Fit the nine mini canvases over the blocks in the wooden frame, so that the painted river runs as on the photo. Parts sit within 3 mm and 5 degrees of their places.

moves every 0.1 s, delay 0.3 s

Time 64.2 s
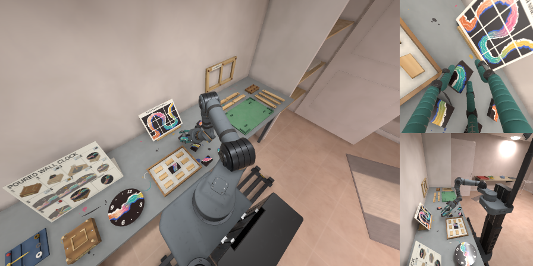C551 R471710414445565553454424546060e510605385 E459552

R506498481501520500500
R506498481501520500500
R505499481501520500500
R505499481501521500500
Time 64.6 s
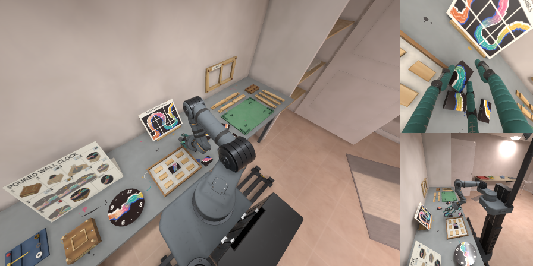C551 R474709406460565565466424555060e490607375 E459552

R505499481501521500500
R505499480500521500500
R505499480500521501500
R505500480500521501500
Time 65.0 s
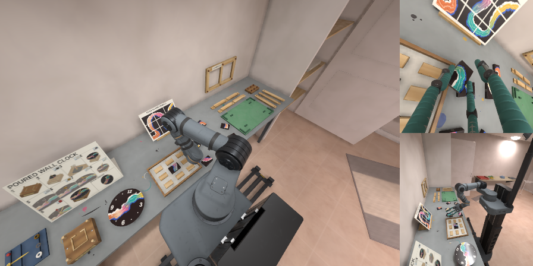C551 R477708398480564574483423562060e468608356 E459552

R505502480500521500500
R504502479500520500500
R504503479500520501500
R504503479500521501500
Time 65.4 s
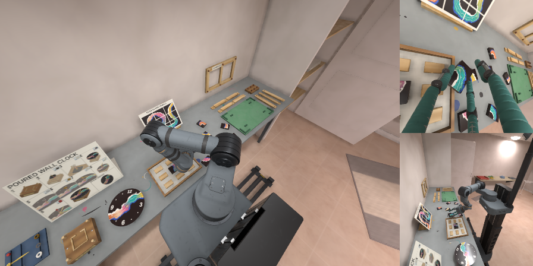C551 R479708389503564577502423564060e453608337 E459552

R505504479500521501500
R504504478499520500500
R505505478499520500500
R505506479500520501500
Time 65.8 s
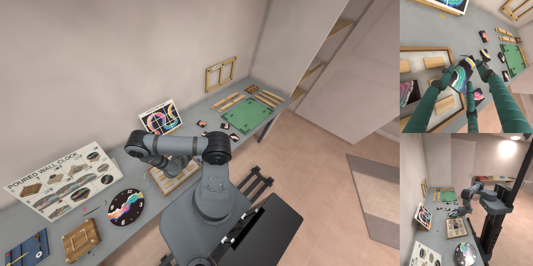C551 R482709380525564573521423560060e443607327 E459552

R505507479500520501500
R505507479499519500500
R504508481499517500500
R504510485500514500500
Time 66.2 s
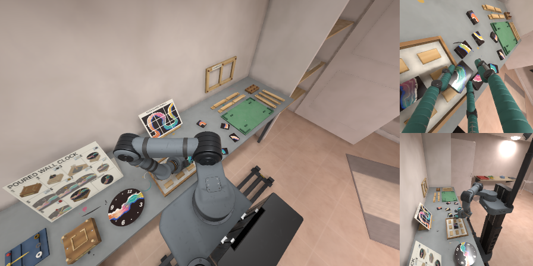C551 R484711371545564563538423551060e434608325 E459552

R504511490500510500500
R502511494500507501500
R501507497
hold
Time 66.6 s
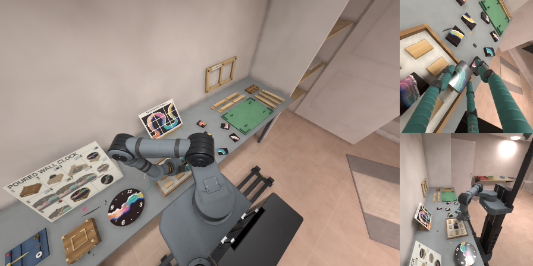C551 R486715364557564552548423543060e429611327 E459552

hold
hold
R499504498
R498509496
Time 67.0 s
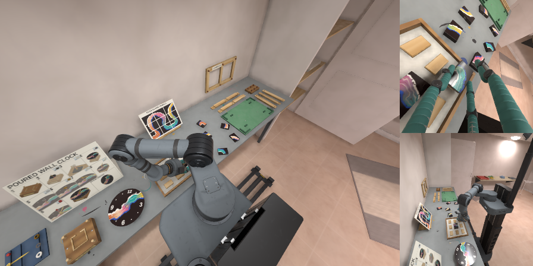C551 R486717364558565550550424541060e429612328 E459552

R498510497
R499510499
R500509500
R500508500
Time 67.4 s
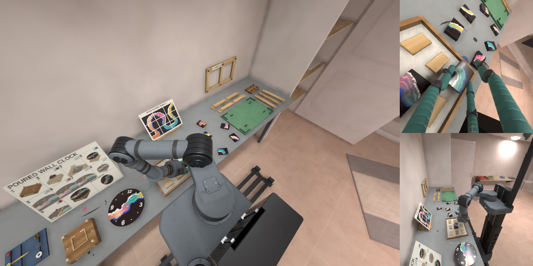C551 R486720363558564550549423541060e428615326 E459552

R500506500
R500505500
hold
hold
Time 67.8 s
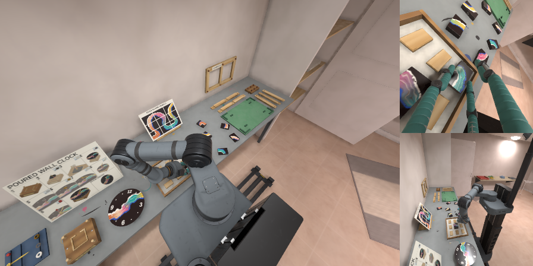C551 R485723362558564550550423541060e428619326 E459552

R500501500500500500510
hold
hold
hold
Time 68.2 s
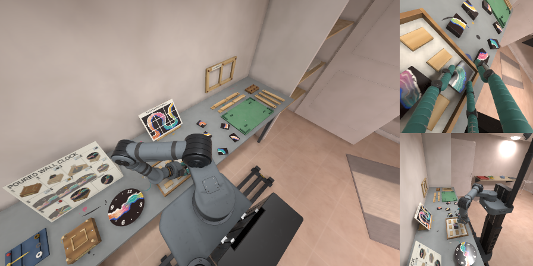C551 R485724362558564550549423541061e428619326 E459552

R500499499
R497495497500500500492
R493490495
R493482498500499500500
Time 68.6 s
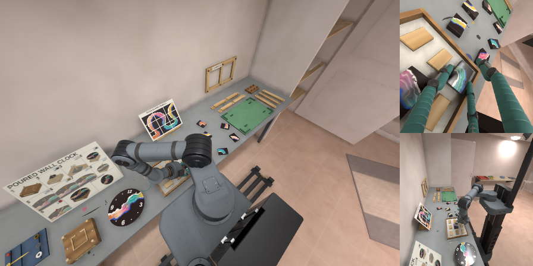C551 R485724362558564550550423541069e428619326 E459552

R495476507500498500500
R500475524500496500500
R505479540499494500500
R507486549499492500500
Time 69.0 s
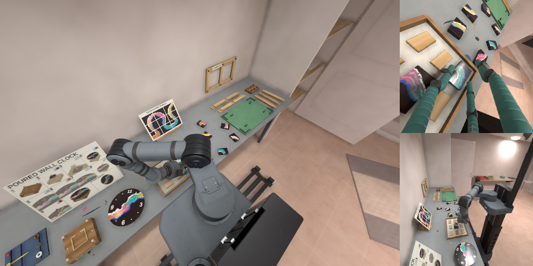C551 R483717363557565551549424542062e427612326 E459552

R506492552500491500500
R505496551500491500500
R505499550500492500500
R505503547500492500500
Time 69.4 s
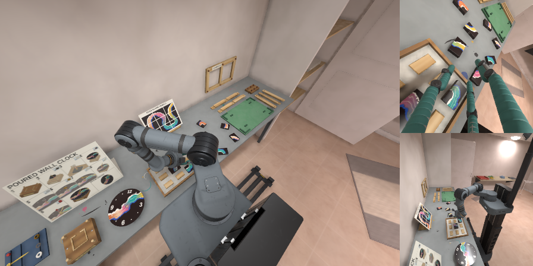C551 R485710381551566556545424548062e437604343 E459552

R504507541500493500500
R502509529500495500500
R500509517501496500500
R500506508
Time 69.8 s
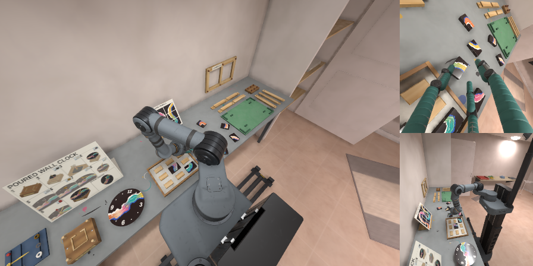C551 R488711403545566560539425553062e449603359 E459552

hold
hold
hold
R508513498500499501511
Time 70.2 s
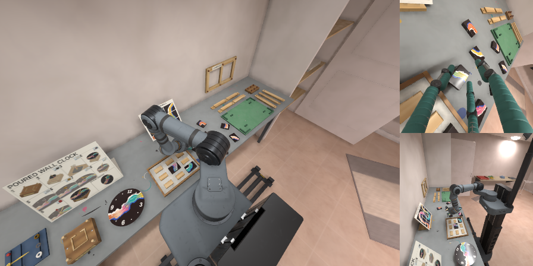C551 R488713406544565562537424554062e452606362 E459552

R516525497
R514525500499499500500
R507518503
R502513503
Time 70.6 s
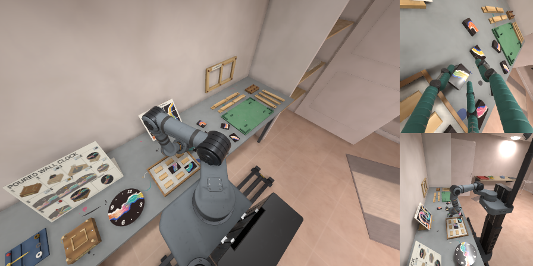C551 R492718406543565562537424554070e454611363 E459552

R501508502
R501504501
hold
hold
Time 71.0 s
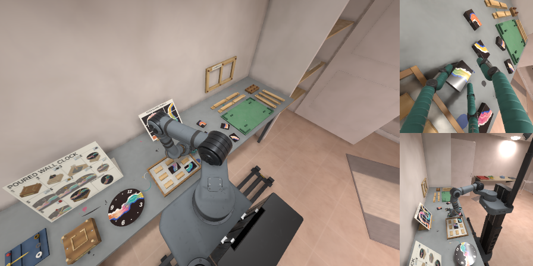C551 R493724407543566562537425555073e456617364 E459552

hold
R500500501500500500484
hold
hold
hold
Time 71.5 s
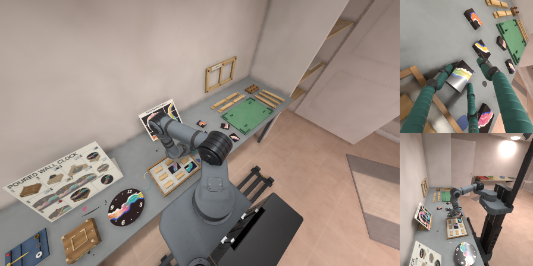C551 R494725407542566562537425555073e457617365 E459552

hold
R500498500
R500492500500499500500
R500485499500497500500
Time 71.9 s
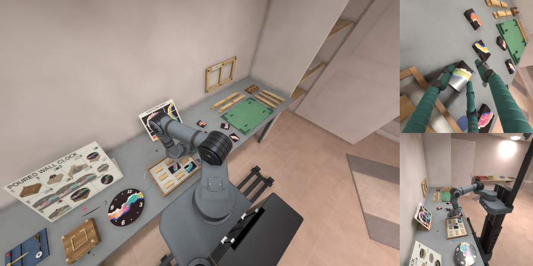C551 R494725407542566562537425555060e457617365 E459552

R498482497500492500500
R497483495500487500500e507485487
R496486494501483500507
R496488493500481500500
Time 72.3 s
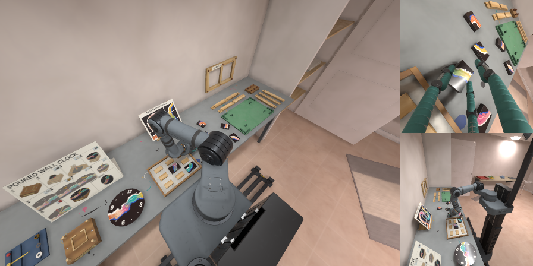C551 R494720407540566564535425556060e457612364 E459552

R495491492500480500500
R494493493500480500500
R495494493500480500500
R495495492500480500500
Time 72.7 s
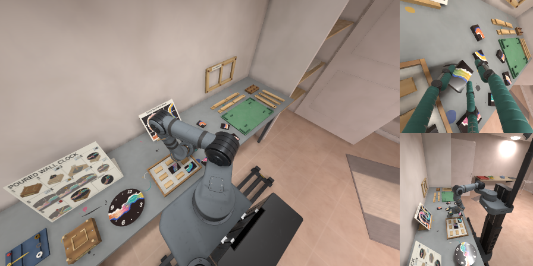C551 R491715404522566572520425563060e462609358 E459552

R495496492500480500500
R494497492500479500500
R494497492500479501500
R495497492499480501500
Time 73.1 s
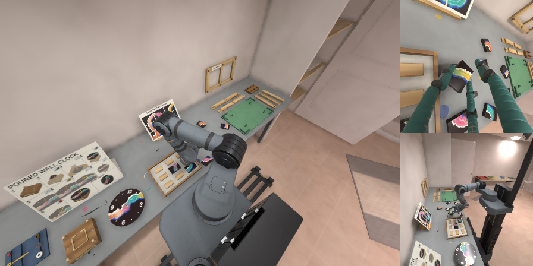C551 R489712401500566575500425566060e469610357 E459552

R496497492499480500500
R495498492500479500500
R494499492500479500500
R495499493499480500500
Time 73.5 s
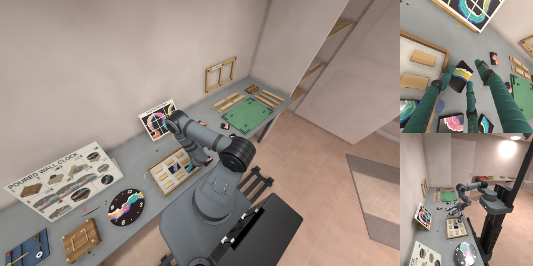C551 R487711397477566572480425563060e483611364 E459552

R495499493499480501500
R495499492500479501500
R496498492500479501500
R496498492500479500500
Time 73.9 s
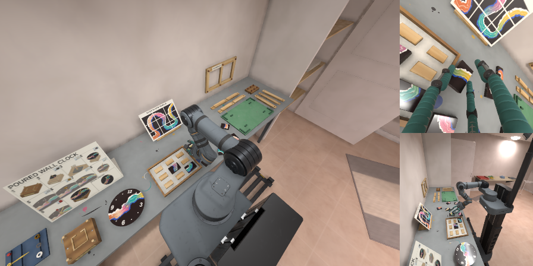C551 R484710393457566562462425554060e500611375 E459552

R495500492499479500500
R494500493499479500500
R495500493500479500500
R496500492500479500500
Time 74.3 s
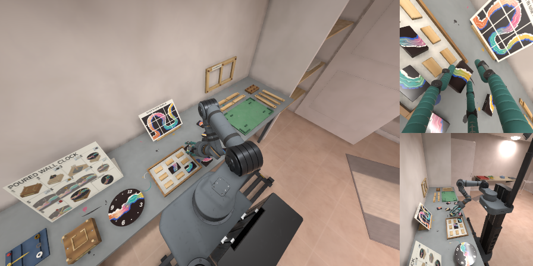C551 R482709390440565546448424540060e519609383 E459552

R496501492500479499500
R496502493500479499500
R495502493500479499500
R495501492500479500500
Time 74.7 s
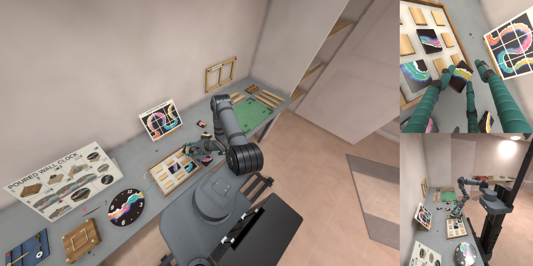C551 R480709386429565526439424523060e530605385 E459552

R495501492500479500500
R496502492500480500500
R495503491500480499500
R495503491500479499500
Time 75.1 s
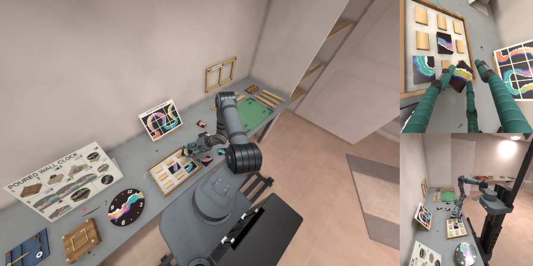C551 R478710383424565503435424502060e533603386 E459552

R495503491500479500500
R495504491500480500500
R495505491500480500500
R495506491500480500500
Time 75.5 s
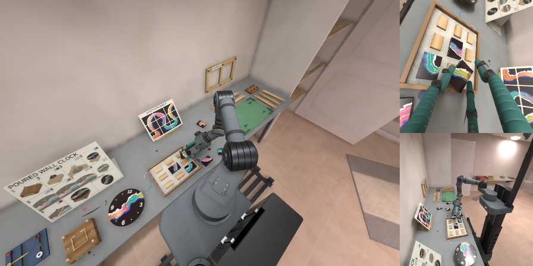C551 R476711379427566480437425482060e529604389 E459552

R496508492500482500500
R497509493500485500500
R498510495500489500500
R499510497501493500500
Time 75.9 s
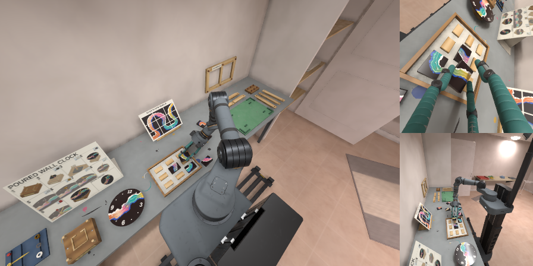C551 R474713375436566460445425465060e522608391 E459552

R500506498
R500502500
R500500500500500499500
hold
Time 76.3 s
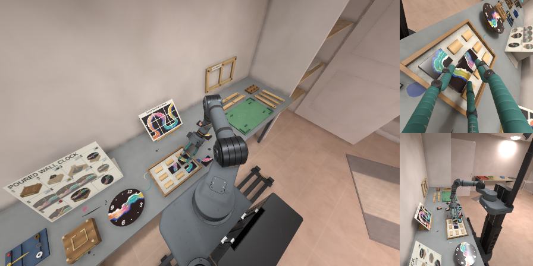C551 R473718374443566451450425457060e518613392 E459552

hold
R502503502500500501500
R504507504
R503509503
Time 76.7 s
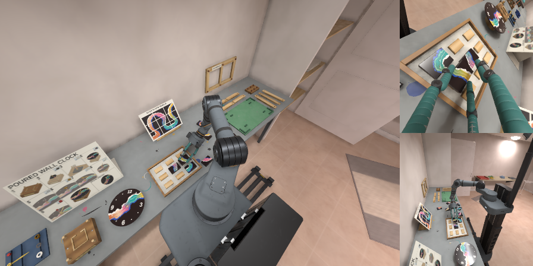C551 R473718374443566451450425457060e518613392 E459552

R500509501
R500509500
R500508500
R500506500
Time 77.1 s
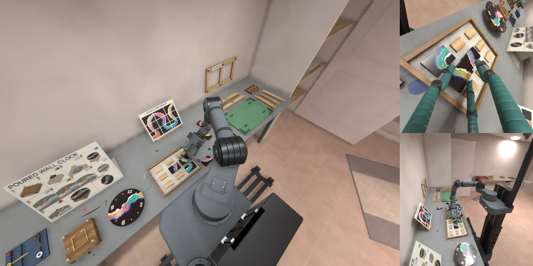C551 R474720375443566451451425457060e519617392 E459552

R500505501
hold
hold
R499501500500501500510
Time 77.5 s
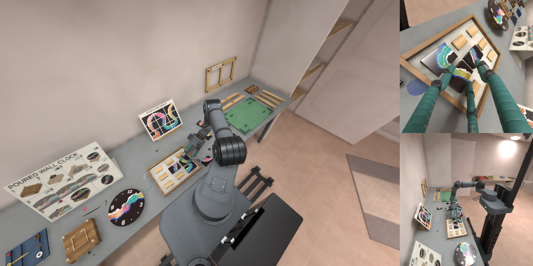C551 R474724375443566451451425457060e519620392 E459552

hold
R500501500
hold
R501499500
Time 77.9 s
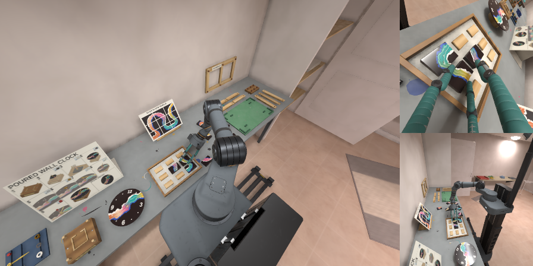C551 R474724375442566452450425457066e519620392 E459552

R504495503500500500492
R508490506
R514484510500503500500
R520479512500507500500
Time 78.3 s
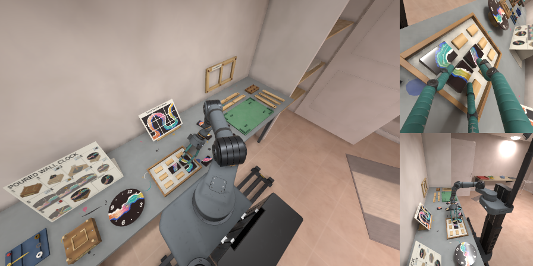C551 R474723375442566451451425457069e519619392 E459552

R527481514499512500500e535480495
R532485516499516500500
R535489516500518500500
R535493517500519500500
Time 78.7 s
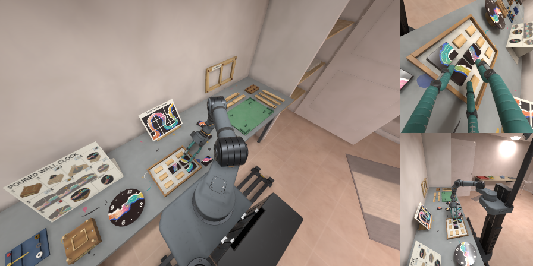C551 R481716379439566456447425460062e530612392 E459552

R534494518500519500500
R534495517499518500500
R535496518500518500500
R535497517500518500500
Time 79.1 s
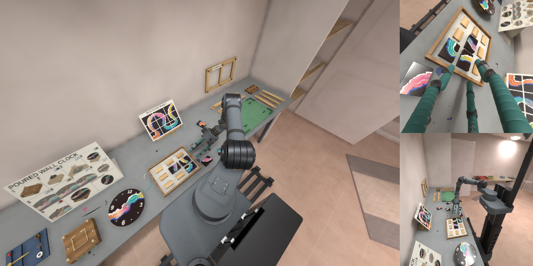C551 R496713387430566474438425476062e548607388 E459552

R535498517500518500500
R535498517500518500500
R535498518500518500500
R535498518500519499500
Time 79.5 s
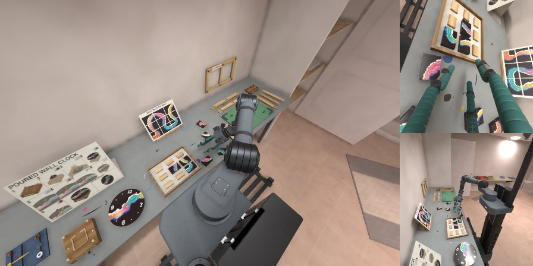C551 R511711394425566494434425494062e563606382 E459552

R534499518500519499500
R535500517500518500500
R535500517500518500500
R536500517500519500500
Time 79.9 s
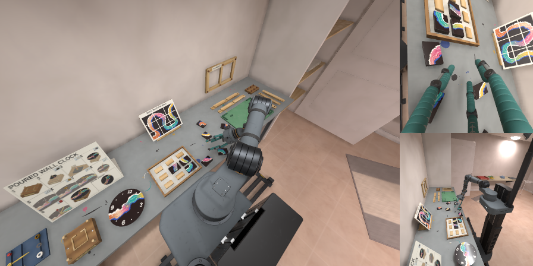C551 R527710401427566515435425513062e575604376 E459552

R535501517500518500500
R535502517500518499500
R535502518500519499500
R535502518500519500500
